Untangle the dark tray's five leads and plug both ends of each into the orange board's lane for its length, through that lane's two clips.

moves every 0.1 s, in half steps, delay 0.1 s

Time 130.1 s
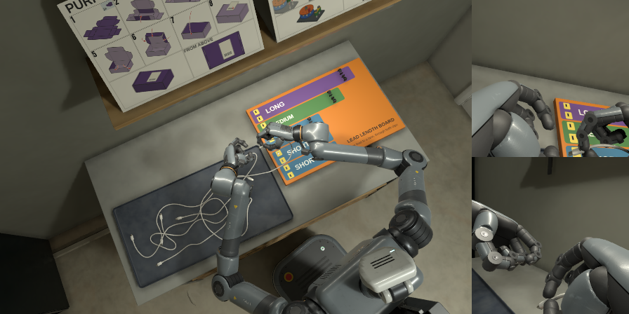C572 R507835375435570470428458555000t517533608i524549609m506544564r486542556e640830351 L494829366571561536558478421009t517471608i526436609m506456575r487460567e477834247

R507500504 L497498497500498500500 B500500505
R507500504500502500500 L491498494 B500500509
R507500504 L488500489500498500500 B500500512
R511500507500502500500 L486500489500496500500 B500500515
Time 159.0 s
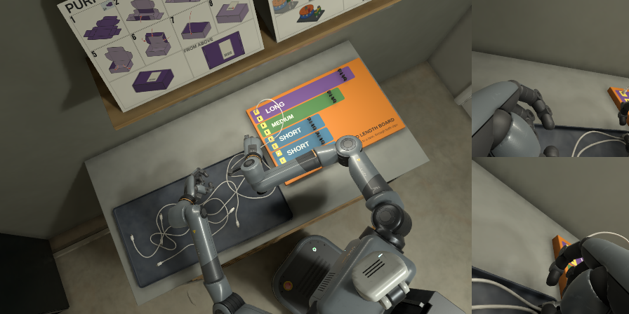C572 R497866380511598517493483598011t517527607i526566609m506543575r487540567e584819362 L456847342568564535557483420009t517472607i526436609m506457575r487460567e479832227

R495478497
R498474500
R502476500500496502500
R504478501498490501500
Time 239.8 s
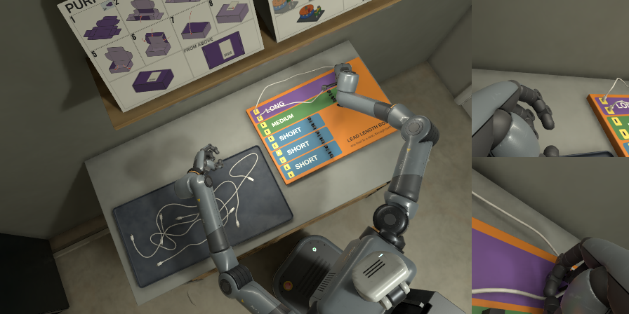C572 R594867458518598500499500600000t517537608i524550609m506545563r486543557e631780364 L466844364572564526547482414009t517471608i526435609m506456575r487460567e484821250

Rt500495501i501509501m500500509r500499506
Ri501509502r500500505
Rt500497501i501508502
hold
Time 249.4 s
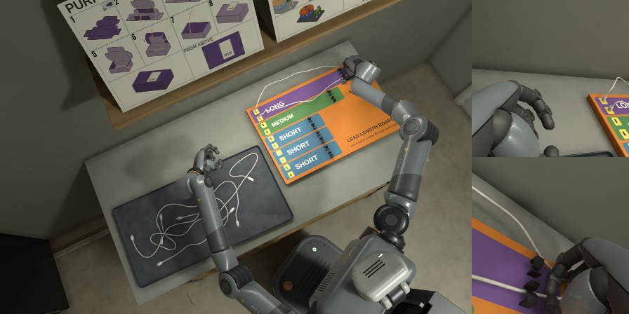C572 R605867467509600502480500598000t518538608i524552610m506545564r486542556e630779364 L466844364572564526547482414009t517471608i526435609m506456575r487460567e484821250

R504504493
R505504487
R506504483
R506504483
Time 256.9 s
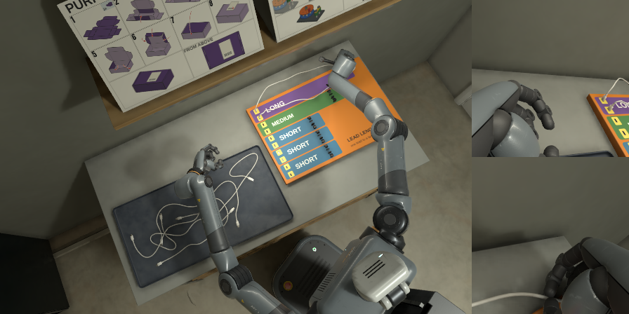C572 R592868476489599505548501588000t517535607i524550609m506544573r487540565e611789370 L466844364572564526547482414009t517471608i526435609m506456575r487460567e484821250

Rm500500497r500500497
Rm500500497r500500497
Rt501508497m500500497r500500497
Rm500500497r500500497
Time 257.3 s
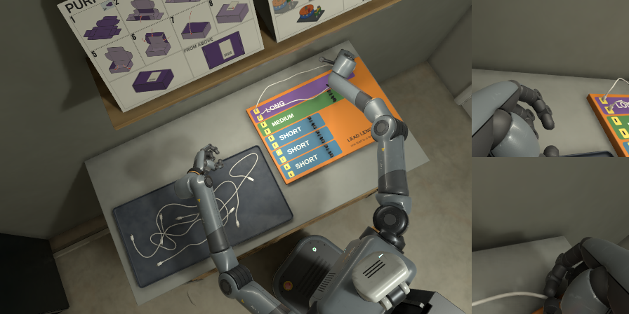C572 R592868476489599505548501588000t517535607i524550609m506544570r487540561e611789370 L466844364572564526547482414009t517471608i526435609m506456575r487460567e484821250

R500496500m500500497
R502486500m500500497r500501497
R502478500m500500497
R500476498500502498500t501507497i500494496
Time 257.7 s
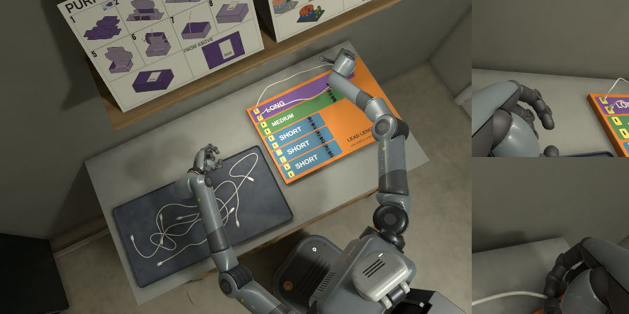C572 R592866477489599505548501588000t517535608i524550609m506544566r487541558e611789369 L466844364572564526547482414009t517471608i526435609m506456575r487460567e484821250

R499482498t501505498i500495497m500501498r500501499
R500492500t501504499i500496498m500501500r500501500
Rt500504499m500500501r500501501
Rm500500502r500500502
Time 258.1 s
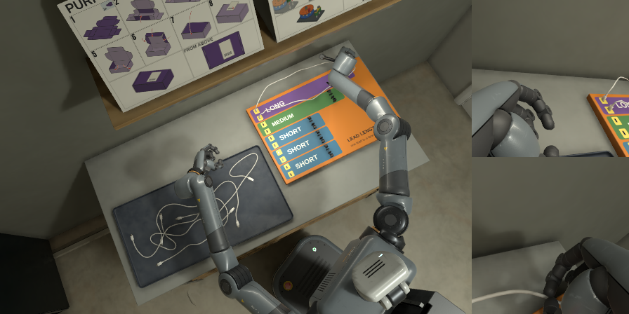C572 R592863476490599505549500587000t517535608i524550609m506545564r487542557e612787369 L466844364572564526547482414009t517471608i526435609m506456575r487460567e484821250

hold
hold
Rm500500501
R500498498500492500500
R503498495500482498500r500500501
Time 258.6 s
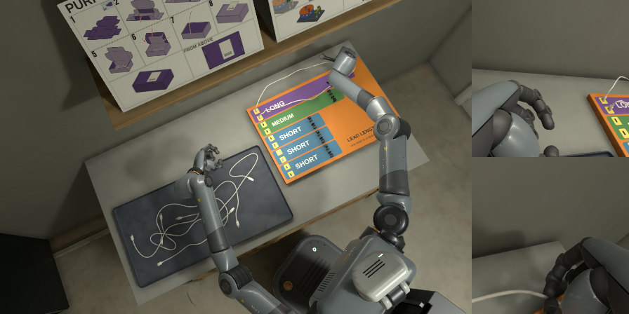C572 R592863476490599505548501588000t517535608i524550609m506545566r487542559e612787369 L466844364572564526547482414009t517471608i526435609m506456575r487460567e484821250

R508496492499472496500
R511494488499462496500
R513494487499456494500
R513494487499454494500
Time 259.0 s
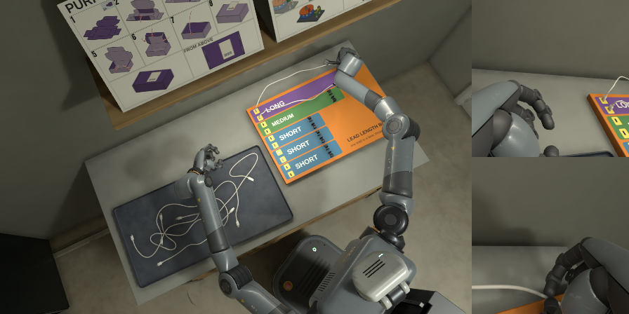C572 R594862474492600503526499597000t517535608i524550609m506545566r487542560e618784368 L466844364572564526547482414009t517471608i526435609m506456575r487460567e484821250

R511494488499454494500
R511496488499454494500
R511496490499456496500
R508496494499462496500
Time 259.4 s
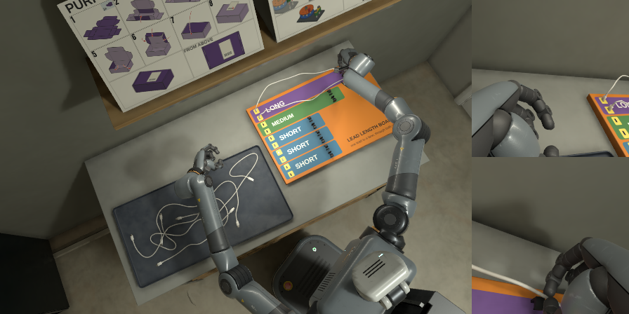C572 R596861472497600501491499600000t517535608i524550609m506545566r487542560e625782366 L466844364572564526547482414009t517471608i526435609m506456575r487460567e484821250

R513500497499472496500
R522506501t501505498i500495497m500500499r500500499
R524506504t501504498i500496497
hold
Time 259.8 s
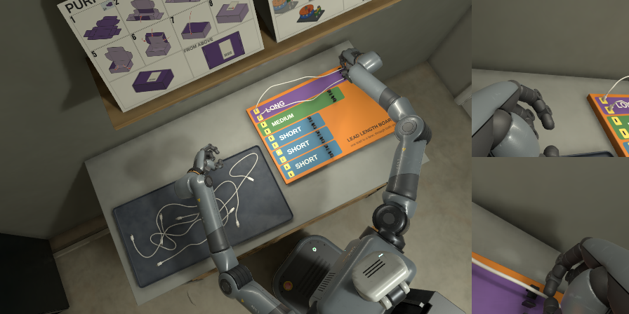C572 R600862472499600500475500597000t517535608i524550609m506545566r487542559e627783366 L466844364572564526547482414009t517471608i526435609m506456575r487460567e484821250

R502500500t500504498m500500501
hold
Rr500500501
R503502497501500496500
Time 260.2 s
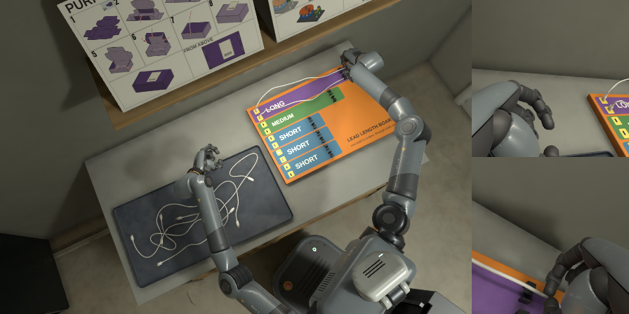C572 R601862472499600500476500597000t517535608i524550609m506545567r487542559e627784366 L466844364572564526547482414009t517471608i526435609m506456575r487460567e484821250

R506508491502500490500e503488497
R505516489503500486500e501488496
R502522492503500486500e494496501
R501522496502500490500
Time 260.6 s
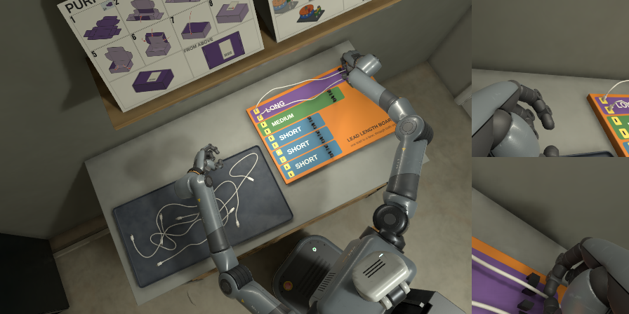C572 R602864470507600502475500597000t517535608i524550609m506545567r487542560e627782366 L466844364572564526547482414009t517471608i526435609m506456575r487460567e484821250

R501512496
R500504498
R500500502
R497502503
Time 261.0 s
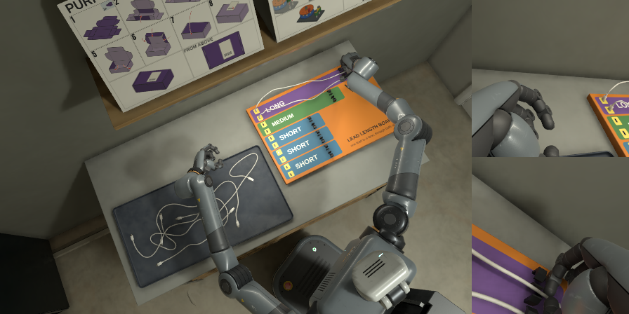C572 R602867470510599502475500597000t517535608i524550609m506545567r487542560e627782366 L466844364572564526547482414009t517471608i526435609m506456575r487460567e484821250

hold
hold
hold
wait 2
R497500505
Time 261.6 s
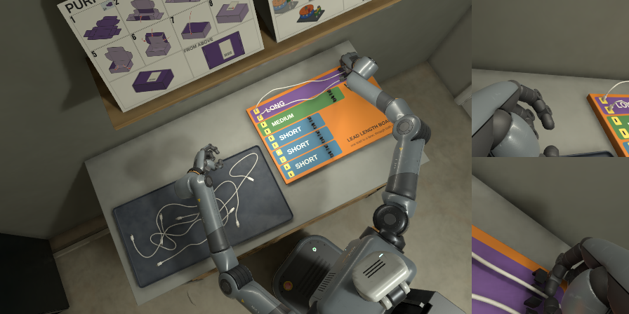C572 R602867470510599502475500597000t517535608i524550609m506545567r487542560e626783366 L466844364572564526547482414009t517471608i526435609m506456575r487460567e484821250

R493500511
R491500512
R491500510
R494500507t500503499i500499498m500499502r500499501
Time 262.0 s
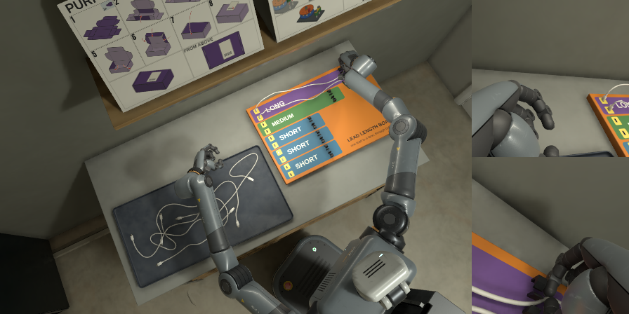C572 R600867472510600502475500597000t517535608i524550609m506545567r487542560e623785367 L466844364572564526547482414009t517471608i526435609m506456575r487460567e484821250

Rt500500499i500505499m500499505r500499504
Rt501499500i501509500m500500506r500498507
Rt501498500m500500506r500499505
Rr500500504
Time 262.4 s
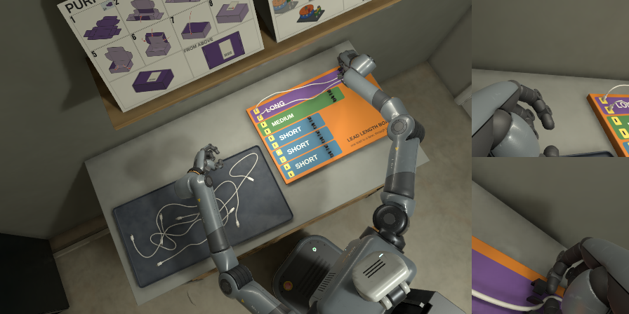C572 R600867473510600502475500597000t517534607i525556608m506544572r487540565e622785368 L466844364572564526547482414009t517471608i526435609m506456575r487460567e484821250

Rr500500501
hold
Ri500501500
hold
Rt501500500
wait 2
R500480500t501497500i500504500
R502462500t501496500
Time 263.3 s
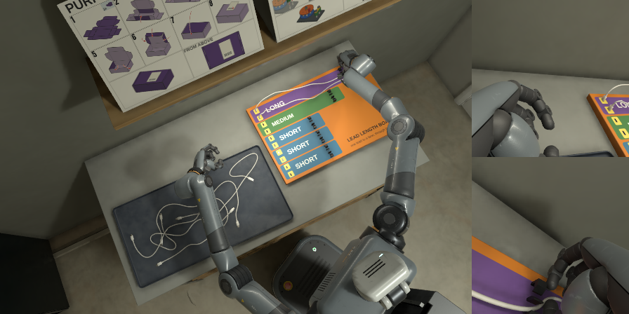C572 R600867473510600502475500597003t517533608i525560609m506544575r487540567e622785368 L466844364572564526547482414009t517471608i526435609m506456575r487460567e484821250

R505452495500496500500
R511450488500494502500t500499500i500501500
R524446475499486506500
R536440459496476509500t499501500i500499500
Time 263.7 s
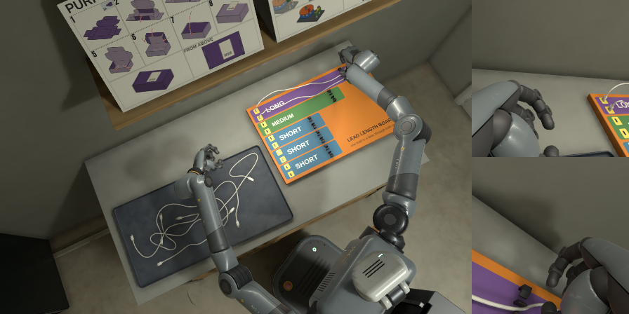C572 R601858472509600503473500596008t518529608i525563609m506544575r487540567e627781366 L466844364572564526547482414009t517471608i526435609m506456575r487460567e484821250

R543436449496472509500
R543434449496472509500
R532446458496478509500
R521464470496484507500
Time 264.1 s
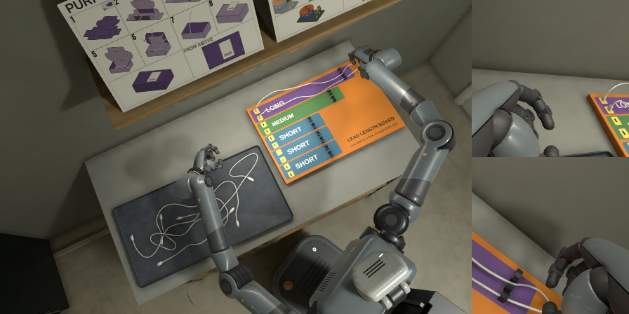C572 R609844462503600502456499590007t517530608i525562609m506544575r487540567e642774357 L466844364572564526547482414009t517471608i526435609m506456575r487460567e484821250

R512482484497490503500
hold
hold
hold
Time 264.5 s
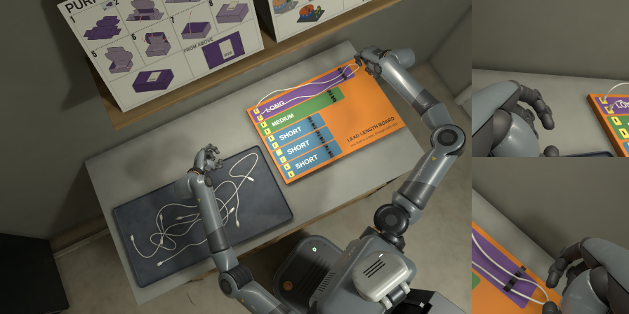C572 R612839458499600501449499586007t517530608i525562609m506544575r487540566e647772353 L466844364572564526547482414009t517471608i526435609m506456575r487460567e484821250

R490514514503502497500
R479530528504502491500
R468548542508504485500
R463558551510504484500t500499500
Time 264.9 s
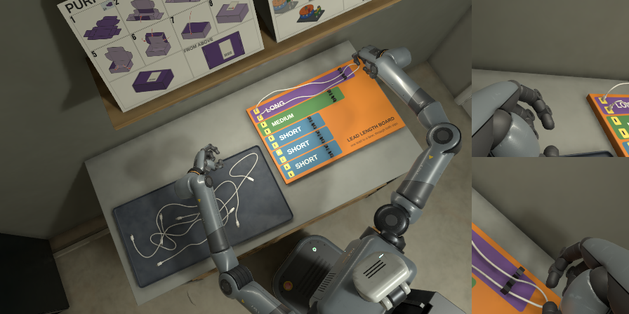C572 R610842461502600502449499586007t517530608i525562609m506544575r487540566e643773356 L466844364572564526547483414009t517471608i526435609m506456575r487460567e484821250

R468558550509502488500t501502499i500498499
R475552543506502491500t500501500i500499500e430534535
R488542534503502495500
R494530525i500501501
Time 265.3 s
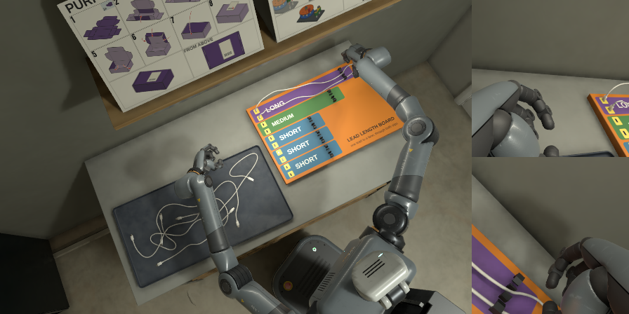C572 R604855472512599507451500587005t518531607i525561608m506544575r487540566e629780365 L466844364572565526547482414009t517471608i526435609m506456575r487460567e484821250

R501518513
hold
R500498500
hold
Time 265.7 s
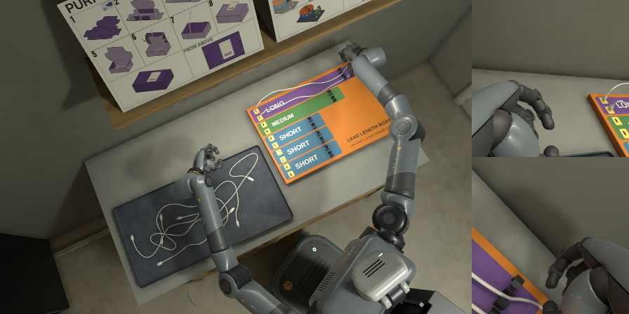C572 R603859475513599507452500587005t517531608i525562609m506544575r487540566e623785367 L466844364572564526547482414009t517471608i526435609m506456575r487460567e484821250

hold
hold
R495520497t500499500
R489538495
